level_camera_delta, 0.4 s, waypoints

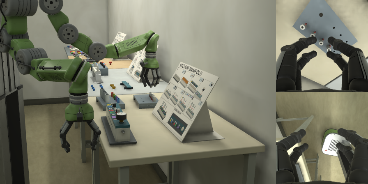R -191 449 1103, 0 100 0, -98 0 -20, 68, tips 18 -42 146, 18 42 146, -18 42 146, -18 -42 147. L 69 420 1931, -1 100 -1, -79 0 62, 23, tips 19 19 147, 18 -19 146, -18 -19 146, -18 19 146. Base. Camera 1384, 0 23 97, 100 0 0

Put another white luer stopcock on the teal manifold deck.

R500500501500500500501t500500500i500501500m500500500r500499500 L515524559500498499501t500501500i500500500m500500500r500499500 B500500500
